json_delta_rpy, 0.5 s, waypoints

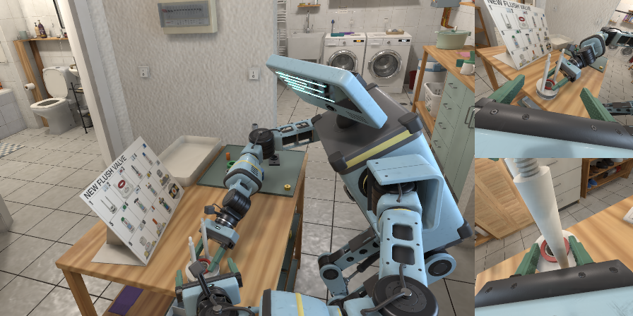R 586 261 857, 47 73 -49, 84 -55 -1, 57. L 546 400 980, 27 -92 -29, -96 -29 1, 110. Base. Camera 415 926 1553, 7 -88 -47, -100 -5 -6

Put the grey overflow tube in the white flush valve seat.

{"right": {"position": {"x": 0.0, "y": 0.0, "z": 11.4}, "rotation": {"roll": 0.2, "pitch": 0.2, "yaw": 0.0}, "grip": 0.60}, "base": {"forward": -0.3, "left": -0.1, "turn_left": 0.0}}
